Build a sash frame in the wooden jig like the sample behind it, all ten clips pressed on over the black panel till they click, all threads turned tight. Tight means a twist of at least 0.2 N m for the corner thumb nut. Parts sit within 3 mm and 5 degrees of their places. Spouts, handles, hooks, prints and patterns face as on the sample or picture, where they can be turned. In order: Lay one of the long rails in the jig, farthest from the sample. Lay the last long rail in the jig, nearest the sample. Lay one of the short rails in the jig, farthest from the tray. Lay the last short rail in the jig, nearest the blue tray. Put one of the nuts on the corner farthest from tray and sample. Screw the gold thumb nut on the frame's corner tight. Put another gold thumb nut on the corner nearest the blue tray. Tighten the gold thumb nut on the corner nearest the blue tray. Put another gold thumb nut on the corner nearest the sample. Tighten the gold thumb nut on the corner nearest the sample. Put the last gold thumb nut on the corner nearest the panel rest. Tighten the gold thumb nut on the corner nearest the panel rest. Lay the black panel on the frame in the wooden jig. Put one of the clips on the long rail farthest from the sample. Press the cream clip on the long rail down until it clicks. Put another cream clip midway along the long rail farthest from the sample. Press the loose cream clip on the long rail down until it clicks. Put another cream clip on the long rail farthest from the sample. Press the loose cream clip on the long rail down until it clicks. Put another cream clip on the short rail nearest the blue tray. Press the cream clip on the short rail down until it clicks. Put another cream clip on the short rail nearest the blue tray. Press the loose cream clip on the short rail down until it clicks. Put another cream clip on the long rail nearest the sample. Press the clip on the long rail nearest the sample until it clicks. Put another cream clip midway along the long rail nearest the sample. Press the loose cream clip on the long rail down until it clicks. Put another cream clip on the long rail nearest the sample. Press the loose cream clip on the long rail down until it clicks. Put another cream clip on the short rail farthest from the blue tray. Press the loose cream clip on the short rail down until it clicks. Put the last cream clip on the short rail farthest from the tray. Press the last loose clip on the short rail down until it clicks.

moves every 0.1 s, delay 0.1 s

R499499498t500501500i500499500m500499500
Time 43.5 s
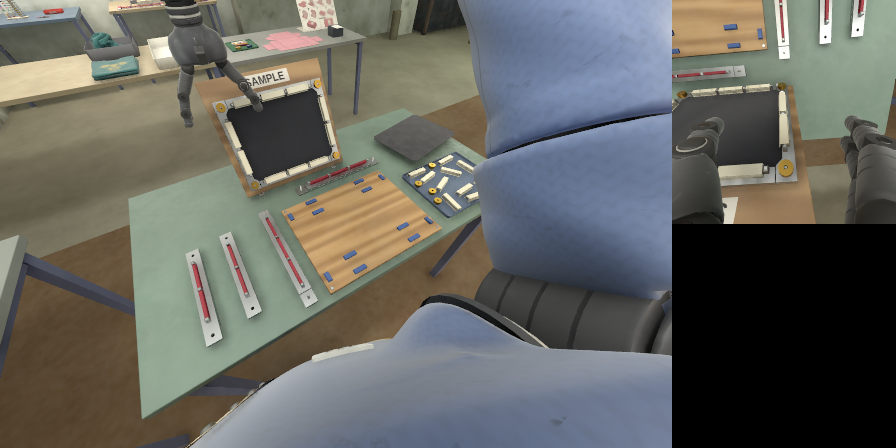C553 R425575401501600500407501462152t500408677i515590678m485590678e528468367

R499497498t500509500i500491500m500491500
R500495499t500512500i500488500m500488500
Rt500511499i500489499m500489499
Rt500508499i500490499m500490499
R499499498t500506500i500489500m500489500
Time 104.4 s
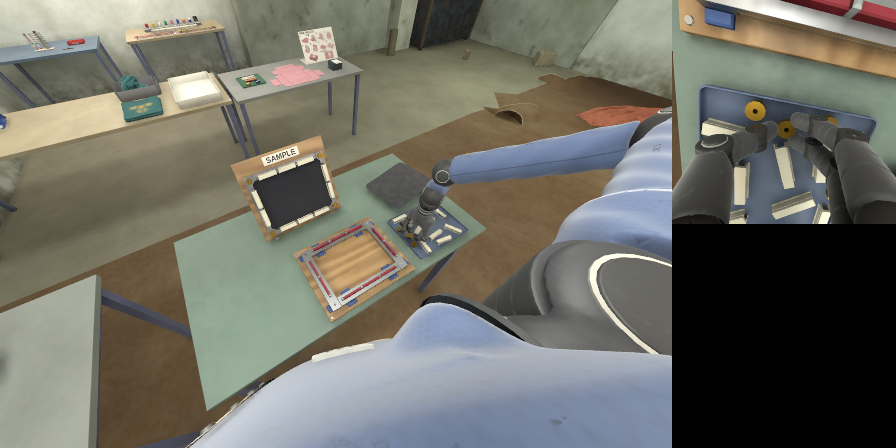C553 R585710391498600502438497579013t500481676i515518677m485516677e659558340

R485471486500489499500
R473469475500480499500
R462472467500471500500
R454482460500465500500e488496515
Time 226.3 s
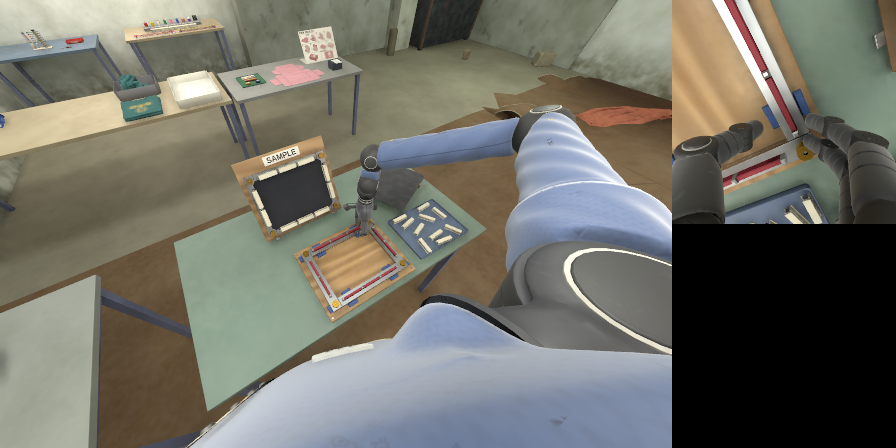C553 R530705400500600501497499600057t500461676i515537678m485544679e626574370

R529500499m500488498
R523499501m500484498
R513497508m500487498
R499496511i500490499m500497500
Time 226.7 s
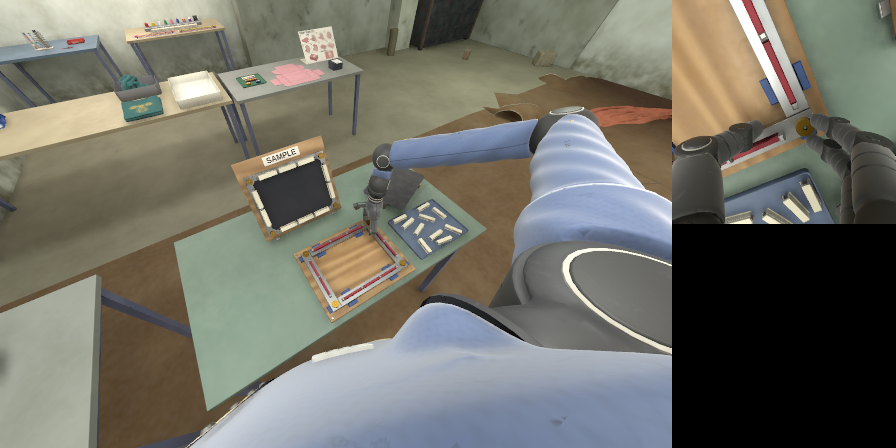C553 R540705401500600501498499600058t500461676i515546679m485536677e632573366

R476493507i500490499m500502501e479499515
R459492498i500496500
R464498489i500500501
R481506483i500502500m500501500
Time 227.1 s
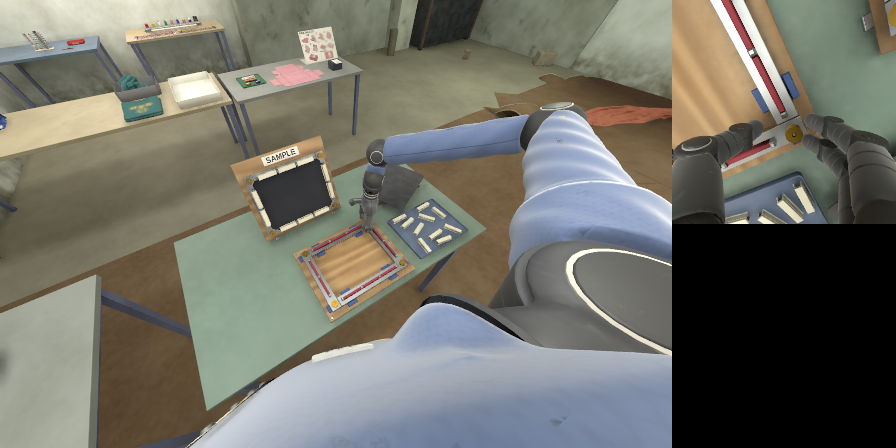C553 R529703403500600500498500600053t500461676i515536678m485536678e622573373

R502506487m500501500
R517501495
R524498499
R529500499
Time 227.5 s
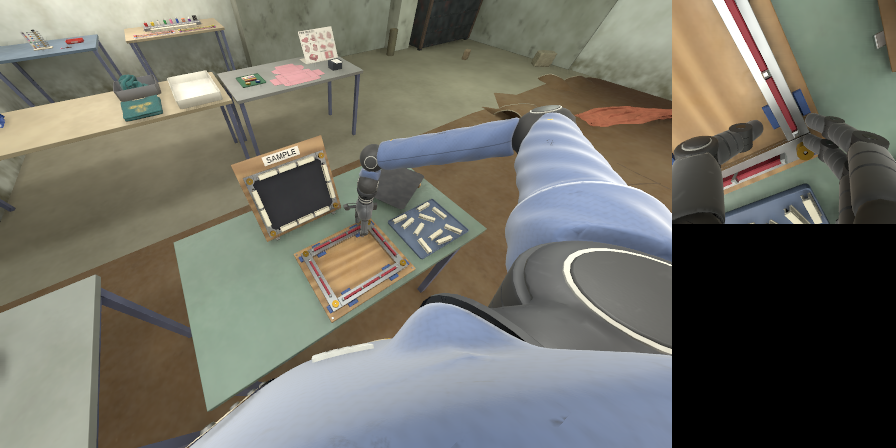C553 R530705400500600501497499600057t500461676i515538678m485544679e626574370

R529500499m500489499
R524499501m500485498e514495491
R513497507i500497500m500487498
R498496511i500491500m500496500
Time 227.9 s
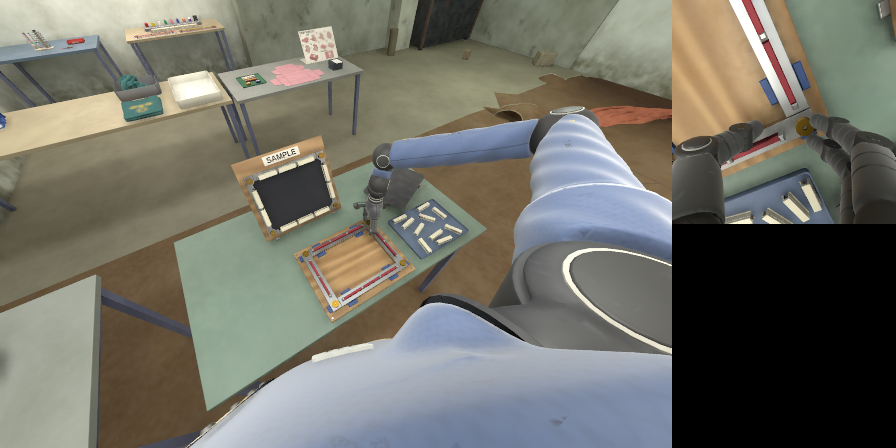C553 R540704401500600501498499600058t500461676i515545678m485537678e632572366

R476494507i500491499m500502500
R460493498i500496500m500503501
R464499488i500499500
R480506483i500501500
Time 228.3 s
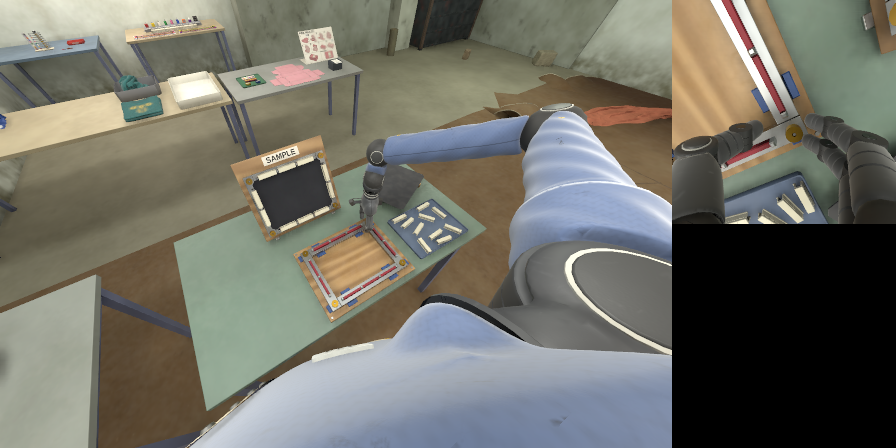C553 R529703403500600500498500600053t500461676i515536678m485537678e622574372

R502505487m500501500e503500498
R518501495i500501500
R524498500i500501500
R529500499
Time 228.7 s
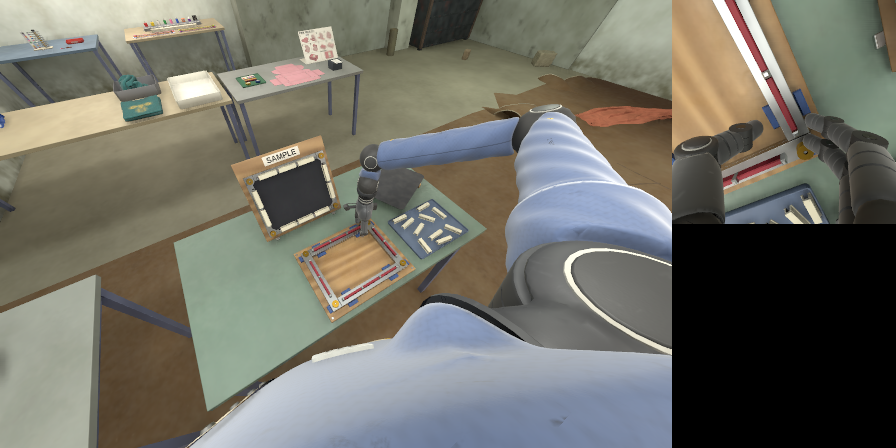C553 R530705400500600501497499600057t500461676i515537678m485544679e626574370

R529500499m500489499
R524499501m500485498
R513497508m500487498
R499497511i500492500m500496500
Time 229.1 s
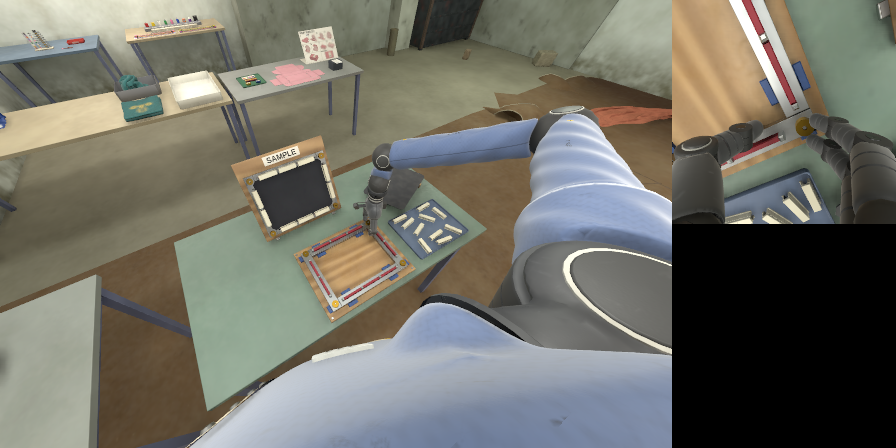C553 R540705401500600501498499600057t500461676i515544678m485537678e632572366

R476494507i500492500m500502501
R459493498i500496500e469503520
R464499488i500500499
R481505484i500501500
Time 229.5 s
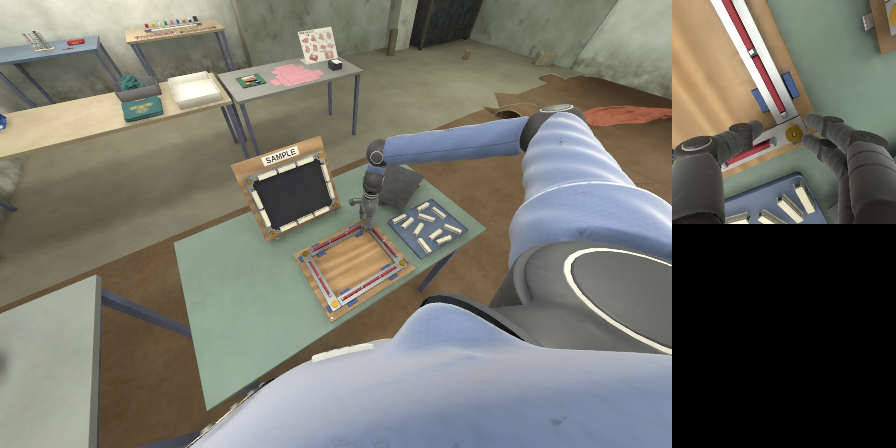C553 R529703403500600500498500600053t500461676i515536678m485537678e622573373

R503505487
R517501495i500501500
R524499499
R528500499
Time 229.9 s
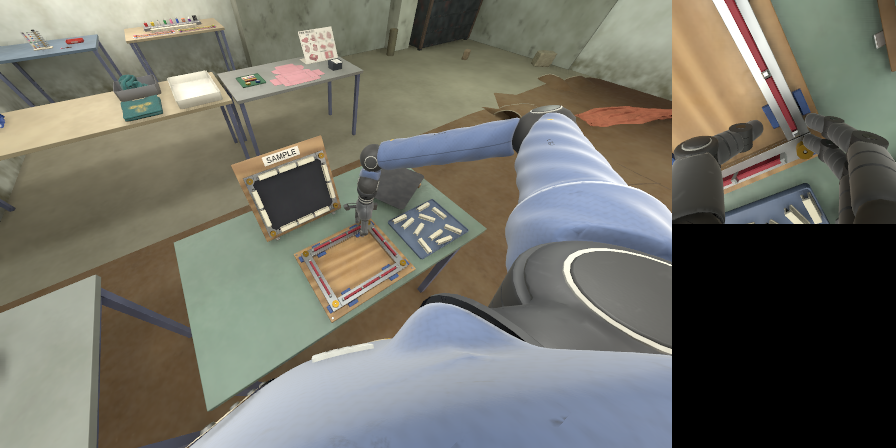C553 R530705400500600501497499600057t500461676i515537678m485543679e626574370

R529501499m500490499
R524500501m500486499
R513498507m500488498e504495498
R502498511i500495500m500498500e494496505
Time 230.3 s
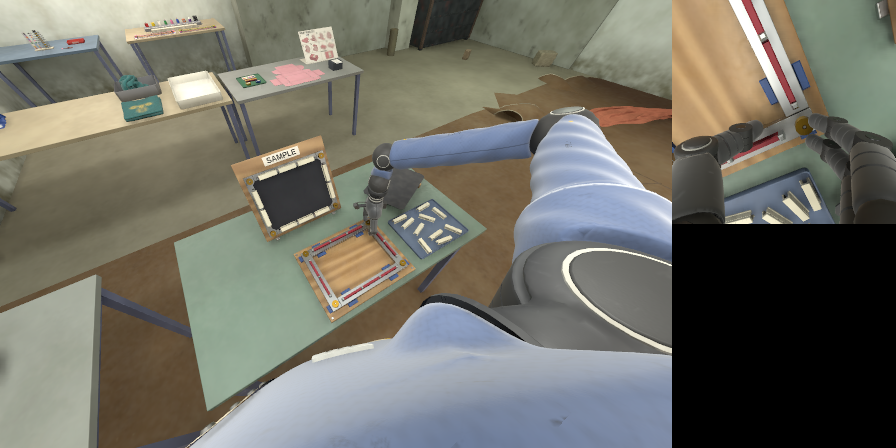C553 R540704401500600501498499600056t500461676i515542678m485537678e632572366

R496498510i500494500m500502500e493501505
Ri500497500
Ri500499500
Ri500501500
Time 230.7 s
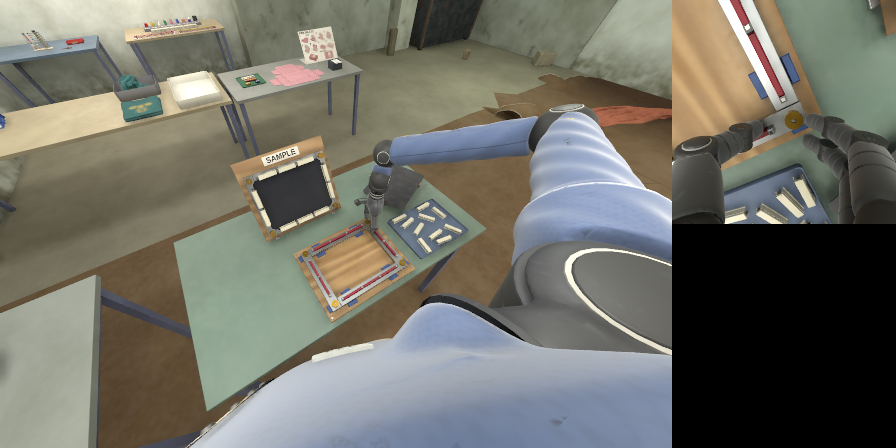C553 R539704404500600500498500600053t500461676i515537678m485537678e630572367

hold
hold
R479495497
R461493494
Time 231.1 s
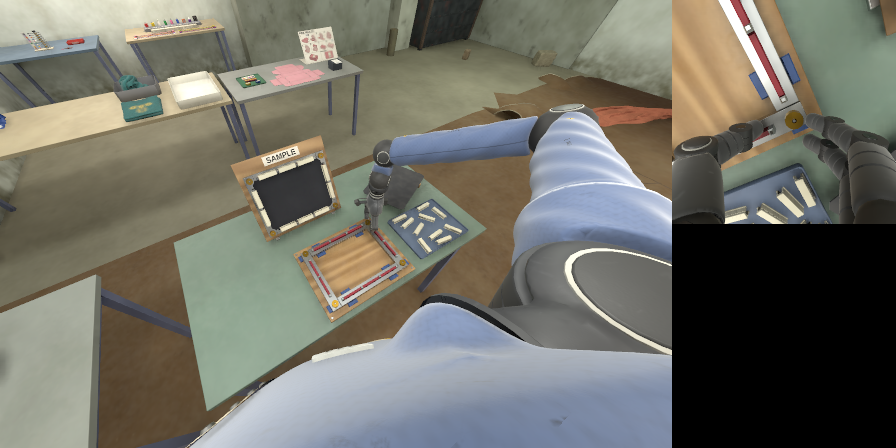C553 R539704404500600500499500600054t500461676i515537678m485537678e628572369

R463498490
R480506489
R502506491499500500500e501501499
R518501496
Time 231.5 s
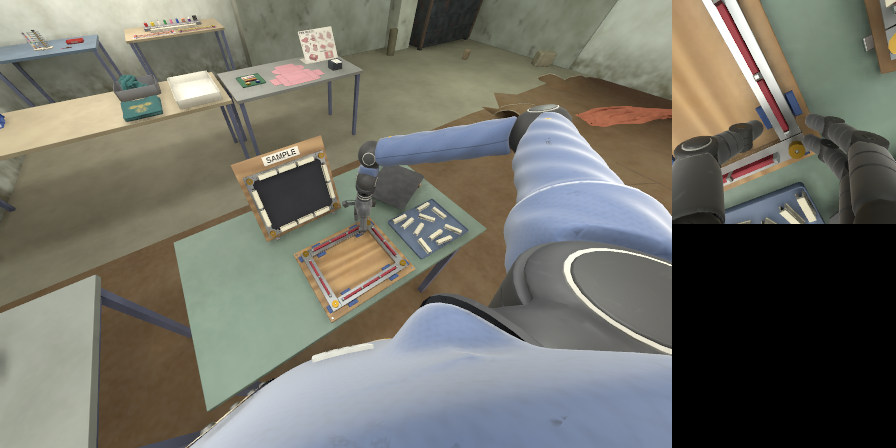C553 R527705401501600500498500600054t500461676i515537678m485537678e622575372

R524498499
R525499499m500498500
R526500500500501500500m500494500
R523500502m500492500
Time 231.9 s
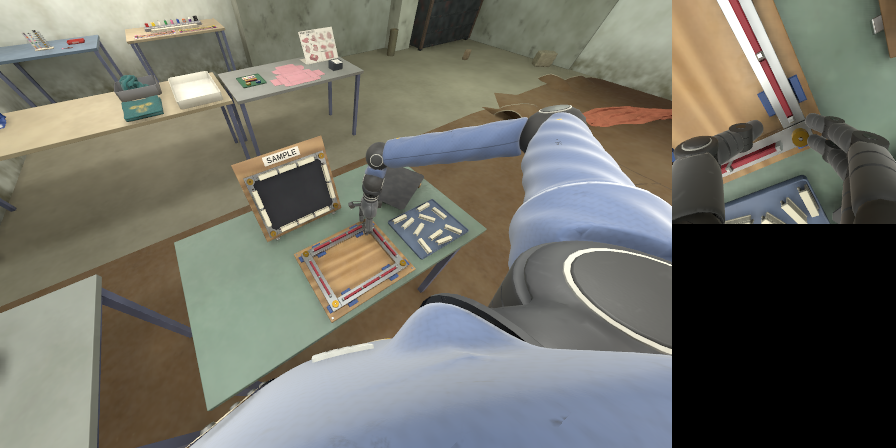C553 R536705401500600500498500600056t500461676i515537678m485542678e630573368

R512497506
R498497507m500499500
R475494503i500497500m500501500e479502514
R459492497i500499500e470501520
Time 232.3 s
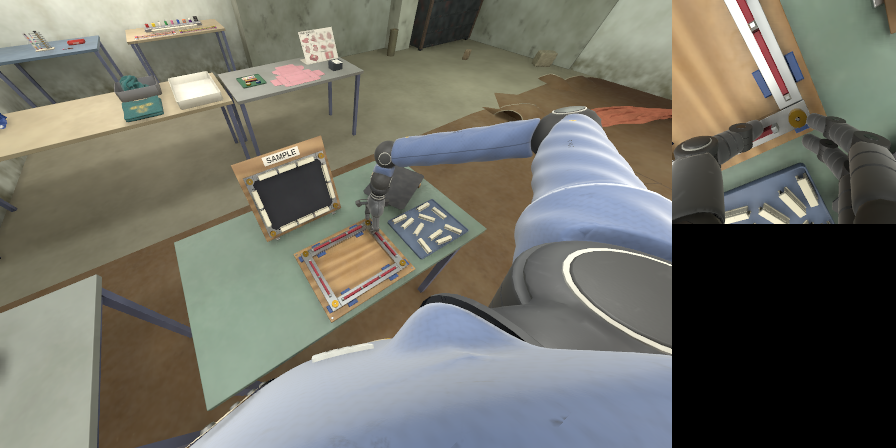C553 R538704404500600500499500600054t500461676i515538678m485536678e628573369

R463498491e473506516
R480506488
R502506491
R518501496
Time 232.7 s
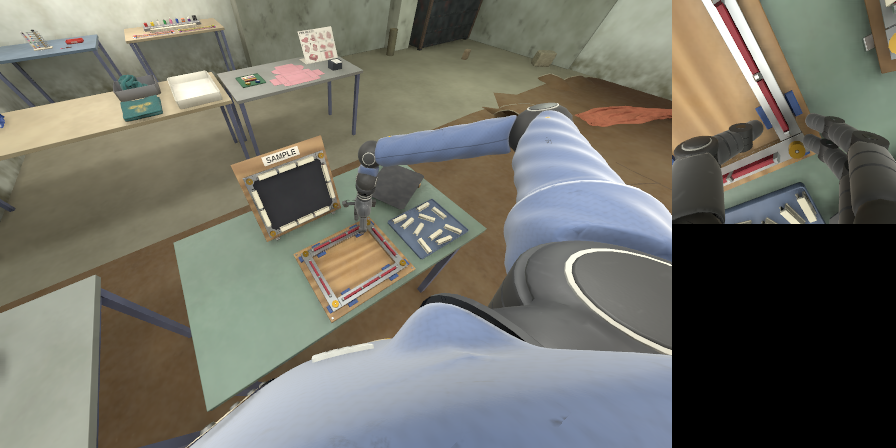C553 R527705401501600500498500600054t500461676i515538678m485537678e623574372

R524498499
R526499499
R528502501m500495500
R523501503t500503500i500496500m500499500
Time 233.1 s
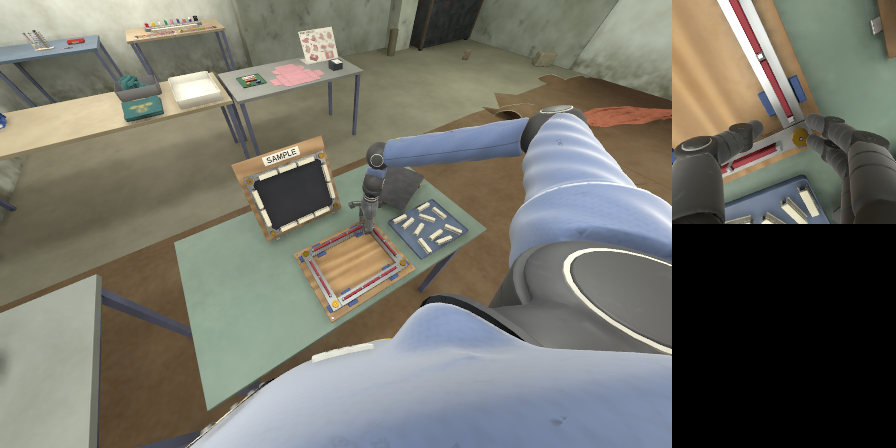C553 R536704401500600501498499600056t500461676i515538678m485541678e630573367

R508496508t500511500i500499500m500502500e503495499
R496494509499499499500t500511500i500499500
R489489509501492499500t500511500i500501500m500502500
R491487506502482500500t500500499i500496500m500495500
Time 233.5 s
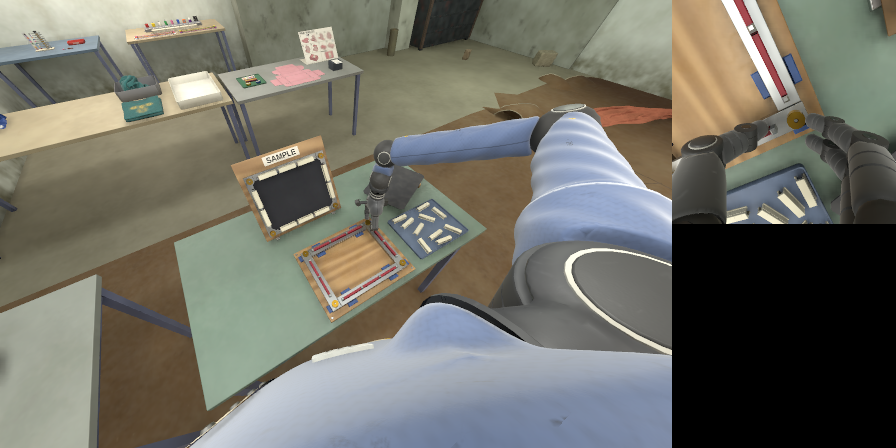C553 R538703405500600500496500600046t500471676i515538678m485541678e629571368

R496488504502472500500t500502500i500497500m500497500
R498491502502464500500t500503501i500489500m500489500
R499495501501459500500t500503501i500488500m500488500e500493501
R500499500500457500500t500502500i500489500m500488500e500494501
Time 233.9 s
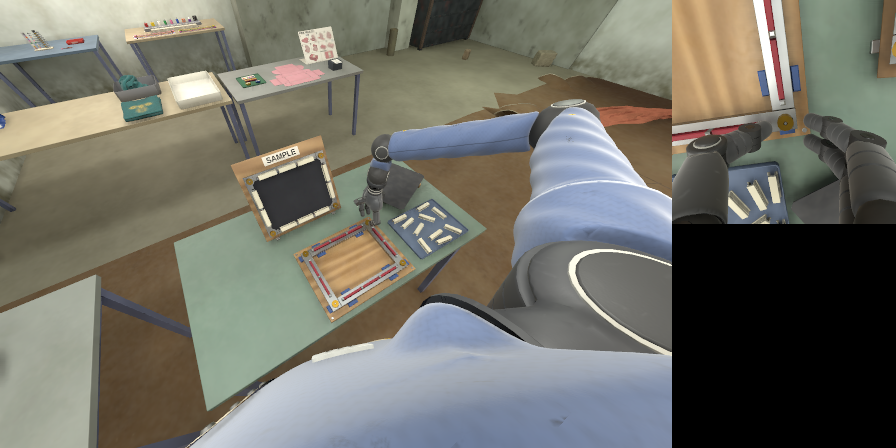C553 R537699407499600503453497588035t500475677i515531678m485534678e629569368

R500500501500457500500i500495500m500495500
R500499500500457500500i500497500m500495500
R500499500500457500500t500504499i500498499m500498499e498494502
R500499499501458500500t500508497i500495498m500495498
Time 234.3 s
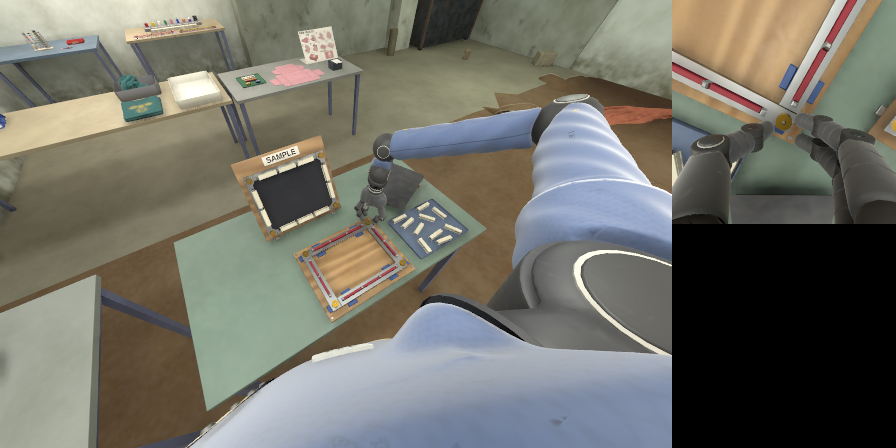C553 R537700408497600501410497543026t500476676i515523678m485525678e629566369

R500499500501458500500t500499500i500500501m500498500
R500499500500457499500i500501501e495496504
R500499500500456499500
R500499500500458500500
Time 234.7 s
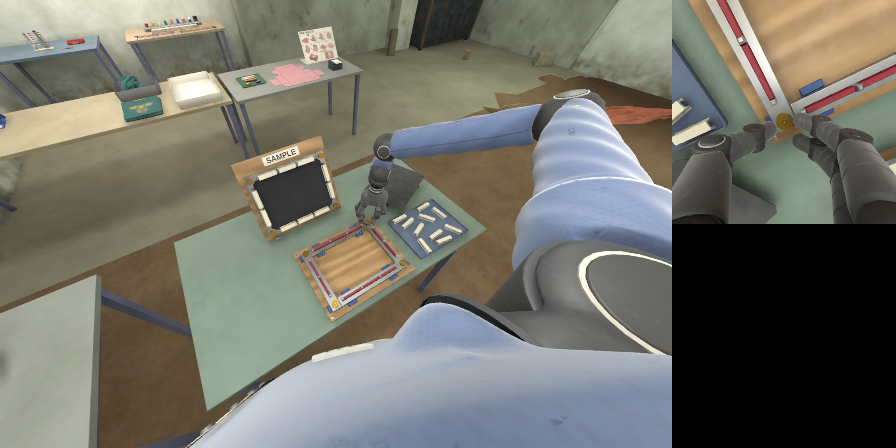C553 R537700408497600499402497481023t500477676i515522678m485523678e628564370

R500500499500465500500e496496503
R500500499500472500500
R499498499500484500500
hold
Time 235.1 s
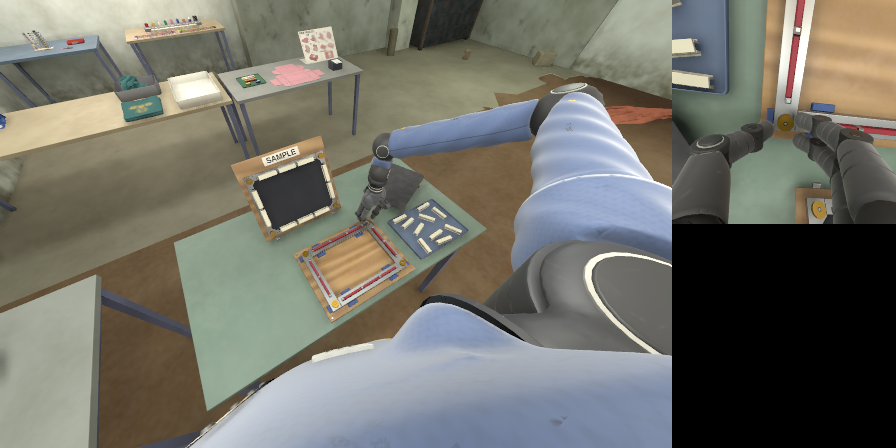C553 R537701408498600497421496438024t500476676i515522678m485523678e627563371

hold
R499499499501500500500
hold
hold
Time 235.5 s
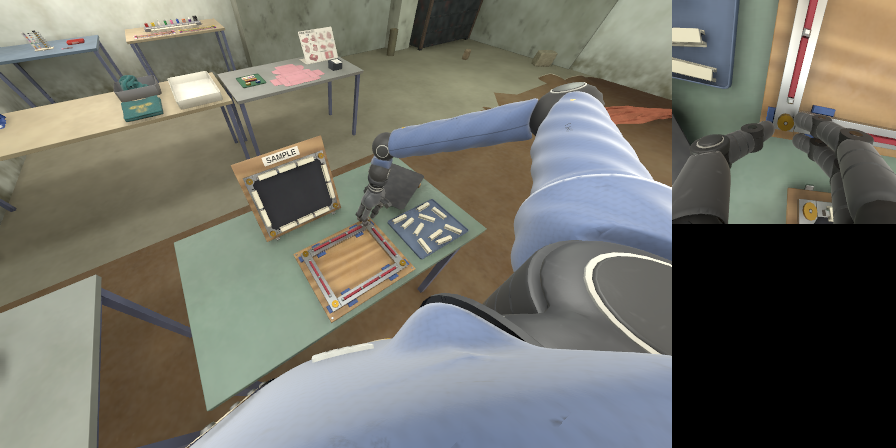C553 R537701408498600498423497437024t500476676i515522678m485523678e627563371

R500501499
R501505499
R501508498
R501509498
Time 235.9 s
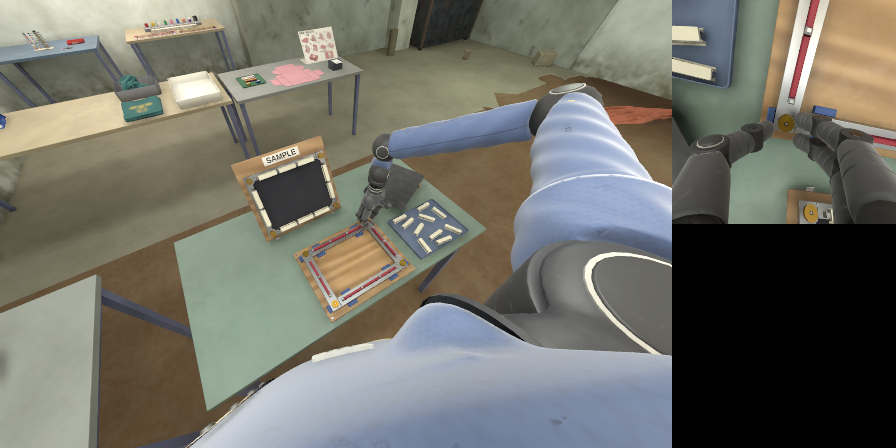C553 R537702409498600498423497437024t500476676i515522678m485523678e626564371

R500508499
R500506499
hold
hold
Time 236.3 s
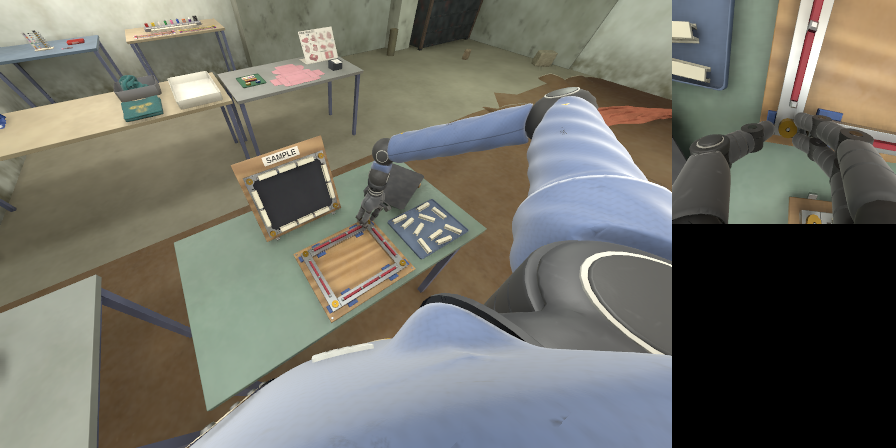C553 R538706409497600498423497437024t500476676i515522678m485522678e626565371

Rt500503501
Rt500504501
R499499498t500505500
Rt500506500
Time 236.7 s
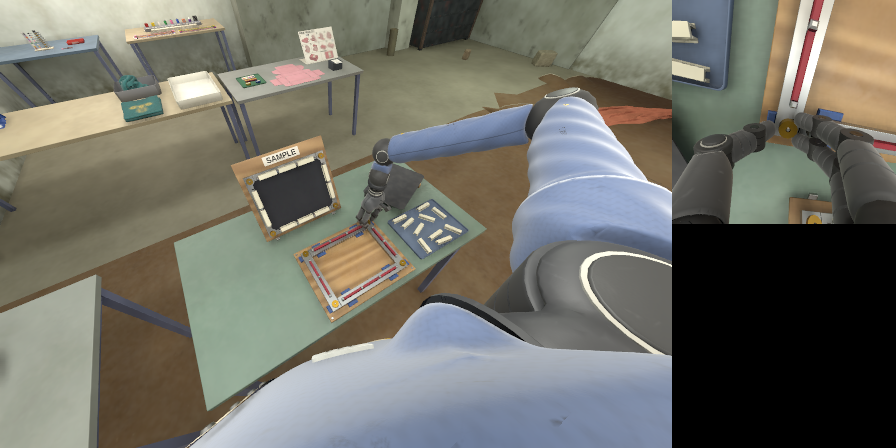C553 R538706409497600498422497437020t500480677i515522678m485521678e626565371

Rt500506500
Rt500502500
Rt500514494i500488496m500490497
Rt500527485i500477491m500478492
R499499498500501499500t500537476i500470486m500470486
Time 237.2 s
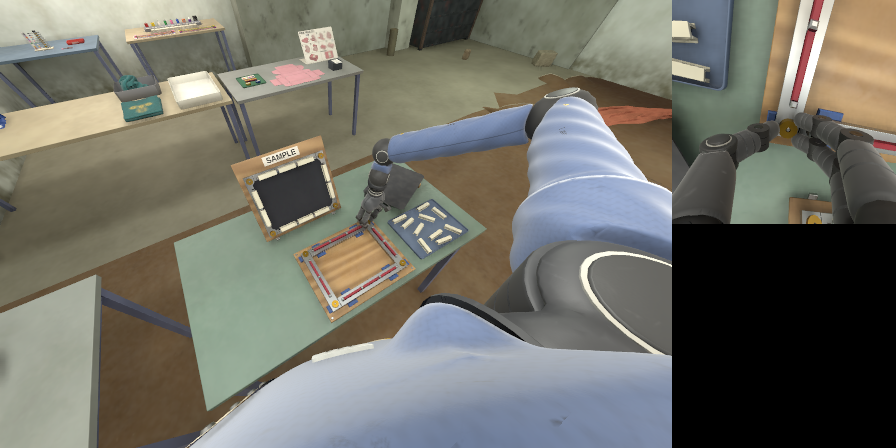C553 R538706409497600498423497437013t500484676i515519677m485520677e626565371

R498498497500508499500t500536478i500473488
R497497497500515500500t500536478i500473488m500470486
R497497497500518500500e502500499
R498497498500519500500
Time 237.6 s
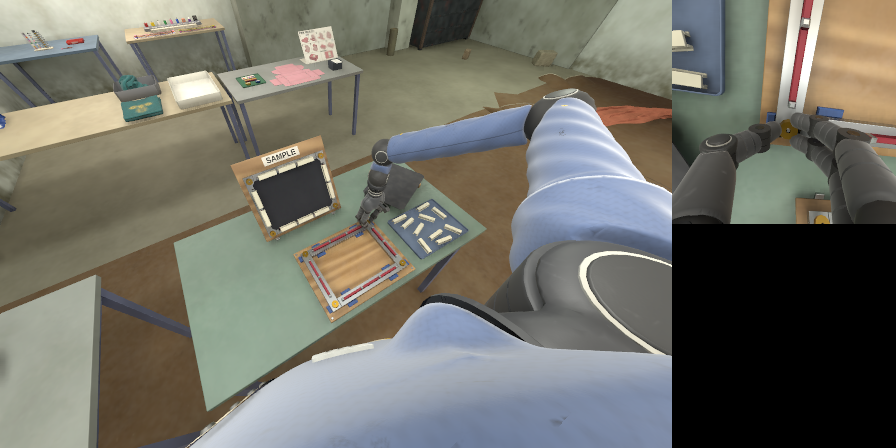C553 R537706408498600498415497448010t500485675i515517677m485519677e626566371

R497497499500520500500
R497497499500519500500
R497497500500512500500
hold
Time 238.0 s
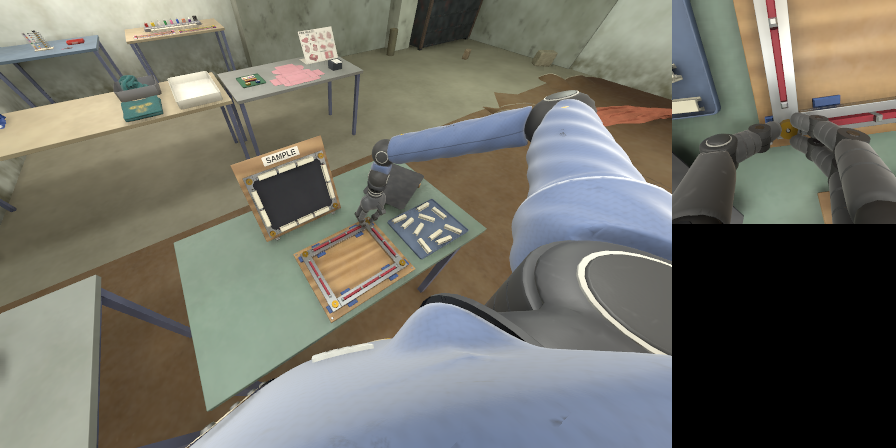C553 R537706408498600499404497472010t500485676i515517677m485519677e626567371

hold
R498497500501508500500
R498497500501515500500
R498498501501518500500
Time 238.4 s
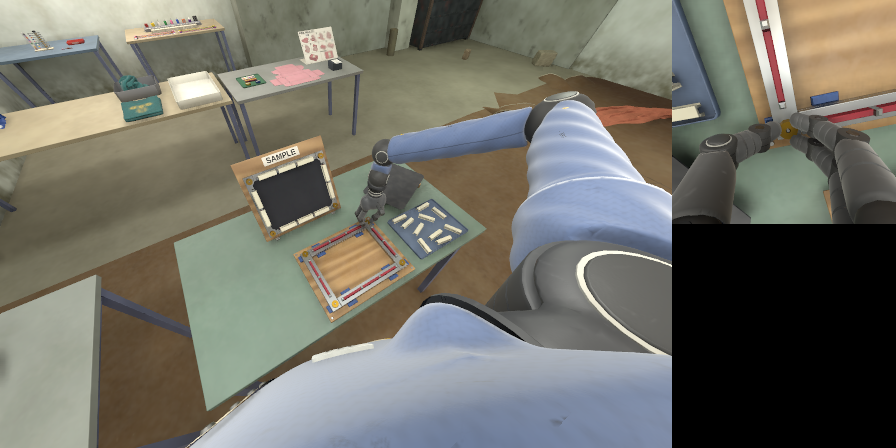C553 R537706408497600499402497478010t500485676i515516677m485519677e627567370

R498498502501519500500i500476489
R498498503501519500500e500501500
R498499504501518500500i500477490m500467484
R498499505501512500500
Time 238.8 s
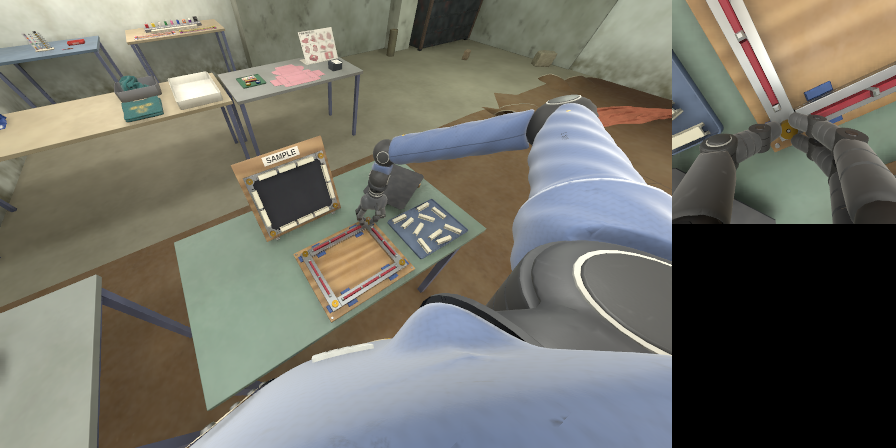C553 R537706408497600499400497502009t500486675i515514676m485521678e627568371

Rt500533480i500477488m500469485
Rt500527483m500472487
hold
Rt500527484
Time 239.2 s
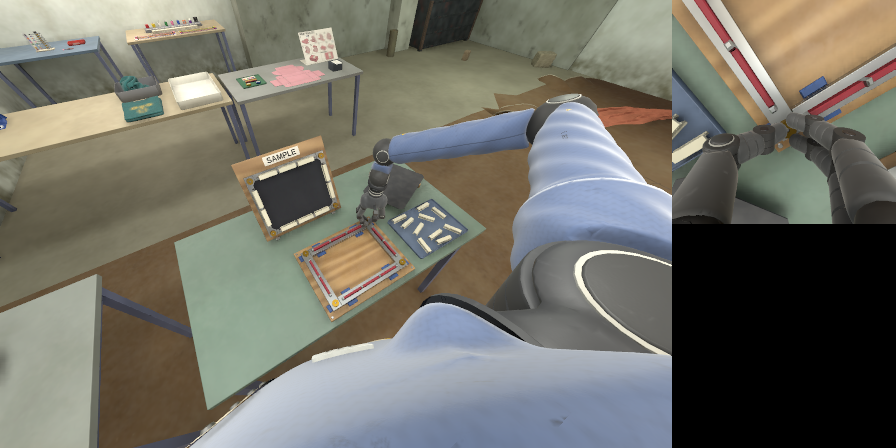C553 R538705409497600499400497509000t500493672i515512676m485518677e627568371

R499500502501501500500t500518491i500486493m500479492
R500498499500500500500t500499500i500499499m500493498
R500497499500495500500t500485504i500509502m500503501
R500497499501489500500t500483504i500512502m500505501
R501494498501485500500t500481505i500513503m500506502
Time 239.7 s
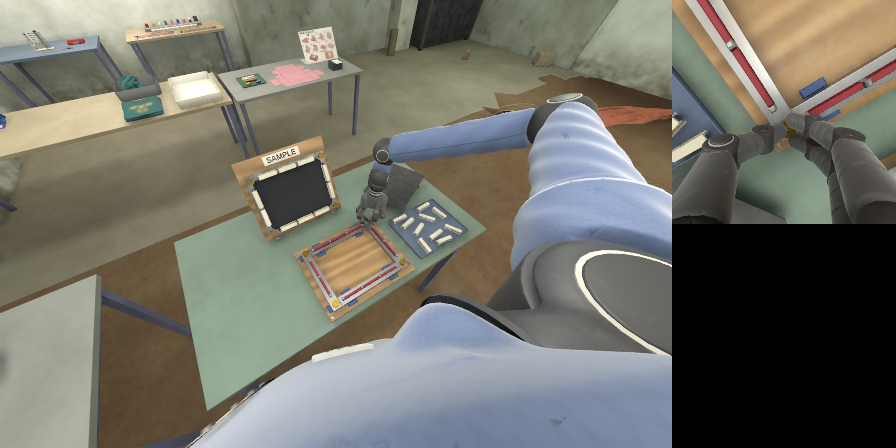C553 R537704407497600498400497503008t500486673i515515676m485518677e628567370

R500493498501484500500t500490503m500505502
R499493499501485500500t500498501m500502501
R499496500500485500500t500502500i500499500
R499498501500481500500t500503499m500499499e494497504
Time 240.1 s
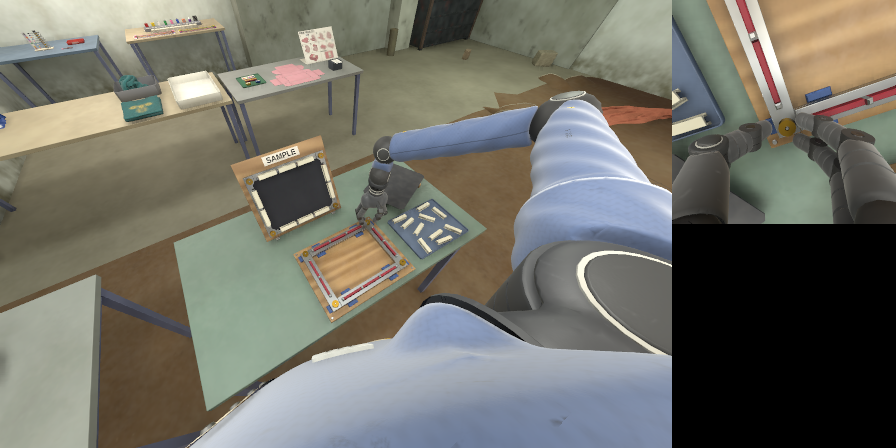C553 R538703408497600499402497481028t500473677i515525679m485523679e628566370

R499499501500477500500
R498498501501476500500
R498498500501477500500
R498501500501482500500
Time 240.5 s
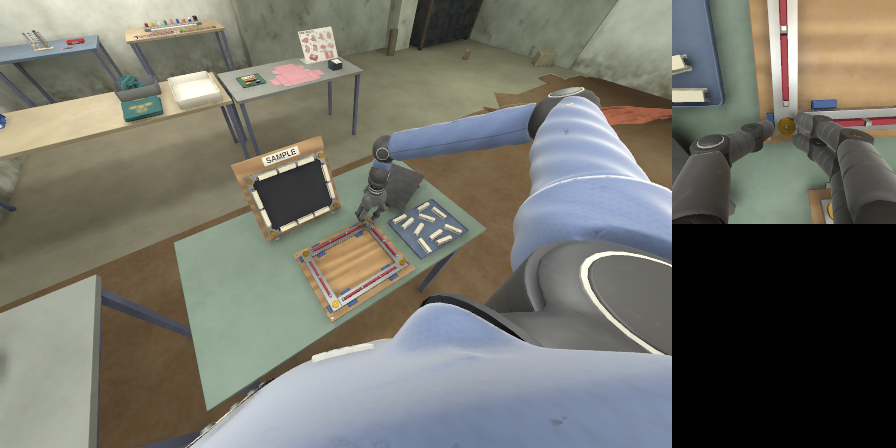C553 R537703408498600498414497450025t500476676i515523678m485522678e627564371

R499505500500488500500
R500507499500494500500
R500506499t500504500i500495499m500496500
R500503498i500494499
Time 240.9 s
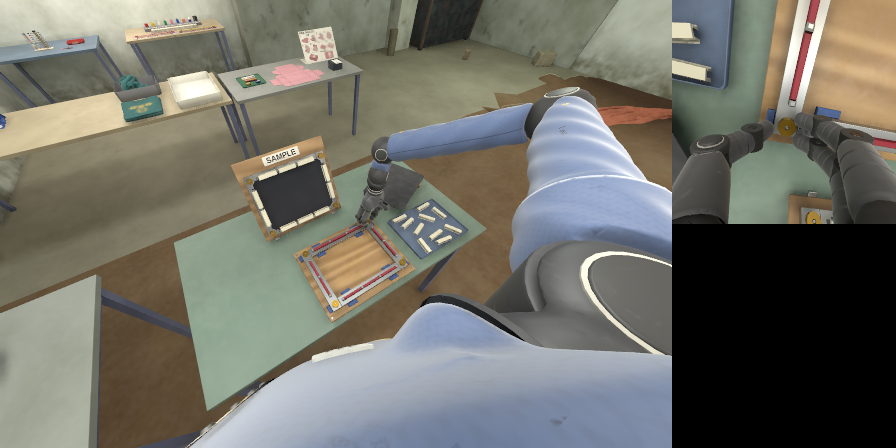C553 R537705409498600498423497437024t500476676i515523678m485522678e625566372

Rt500504500m500501500e499498501
R500499498t500504500i500501500
Rt500504500i500501500
Rt500500499i500499500m500500501
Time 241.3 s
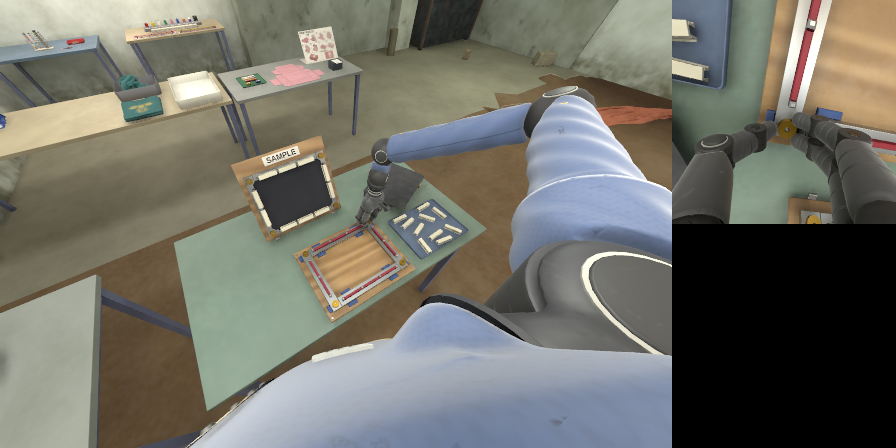C553 R537706409498600498422497437017t500481677i515521678m485521677e625565372

Rt500513494i500486495m500489496
Rt500527486i500475490m500477491
R499499498500501500500t500536479i500469485m500470486
R498498498500507500500m500472487
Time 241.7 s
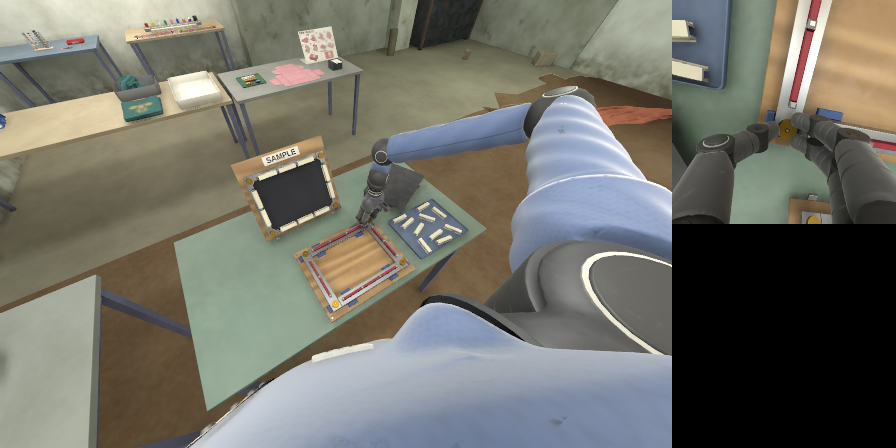C553 R537706408498600498422497438011t500483675i515517677m485517677e625565372

R497497498500514500500
R497497498500518500500
R498497499500519500500
R498497500500519500500
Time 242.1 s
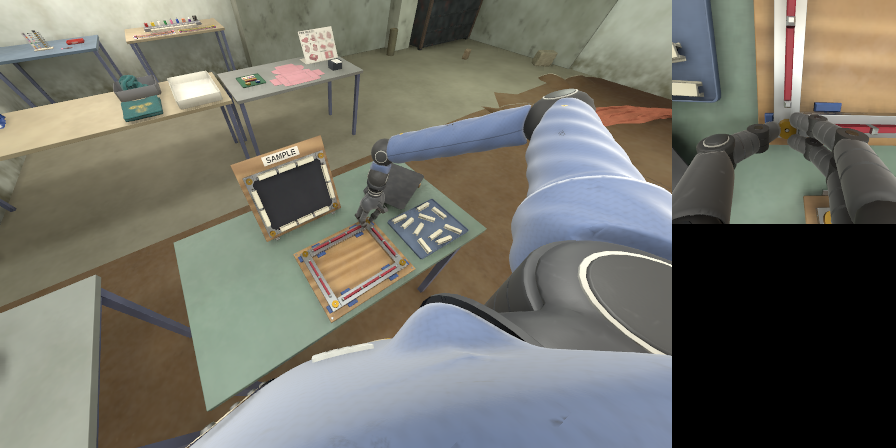C553 R537706408498600498410497458010t500484674i515516677m485516676e625566371

R497498501501519500500
R498498501501520500500
R498498502500519500500e502500499
R498499503500513501500
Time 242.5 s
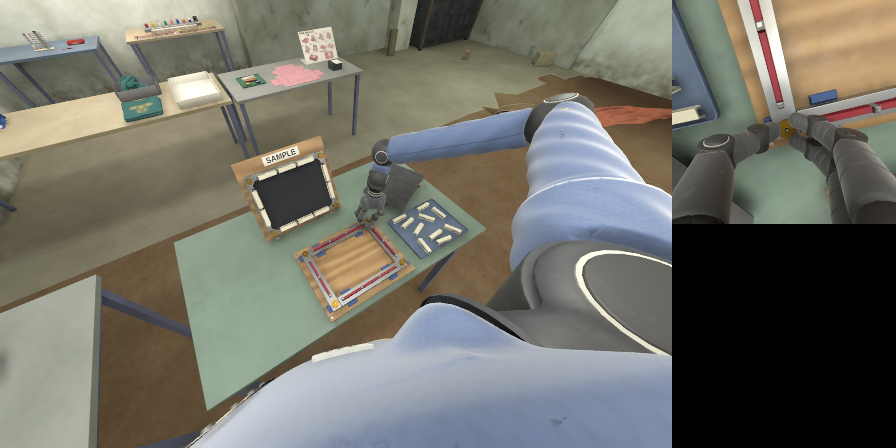C553 R537705409498600499402497483001t500491671i515514676m485514676e626567371

R498502503t500526485i500476487m500476488
hold
hold
R499500501500501500500t500523487i500478489m500478490
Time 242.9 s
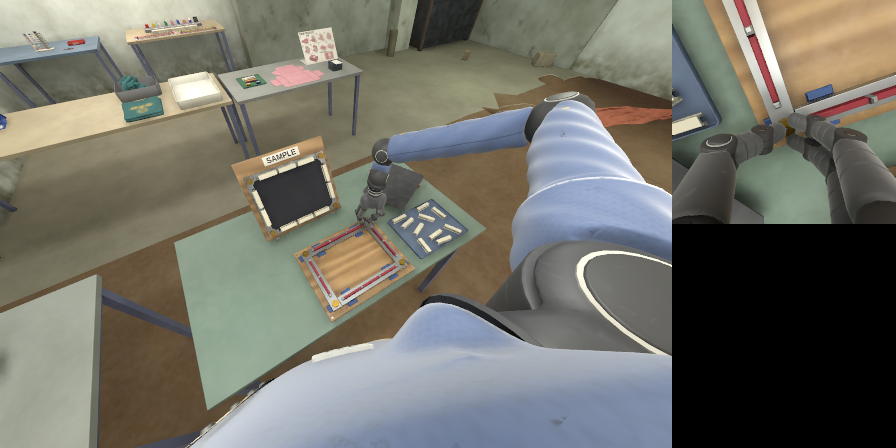C553 R537705409498600499401498486001t500491671i515514676m485515676e626567372

R500498499t500509497i500490496m500490496
R500497498500501500500t500492504i500503501m500503501
R500496498t500485505i500509502m500508502
R500495498t500483505i500510502m500509502
